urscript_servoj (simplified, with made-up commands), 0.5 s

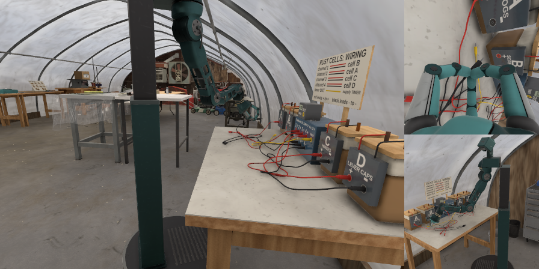R joints -32 25 81 -3 -73 101, 594 196 99, 62 -41 -67, -3 -86 50, 1, tips 0 -10 137, 5 3 133, -9 5 137. Torso joints 710. Base. Camera -163 -926 327, 31 92 -25, 95 -32 2
servoj([-0.5554, 0.4359, 1.4107, -0.0607, -1.2688, 1.7577])
rq_move(252)
set_thumb([0.000, -0.010, 0.137])
set_index([0.005, 0.003, 0.133])
set_middle([-0.009, 0.005, 0.137])
set_torso([0.710])
set_base([0.000, 0.000, 0.0000])

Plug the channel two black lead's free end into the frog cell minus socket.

servoj([-0.5593, 0.4282, 1.4304, -0.0645, -1.2786, 1.7617])
rq_move(255)
set_thumb([0.000, -0.004, 0.133])
set_index([0.001, 0.001, 0.131])
set_middle([-0.001, 0.000, 0.131])
set_base([0.084, 0.000, 0.0000])
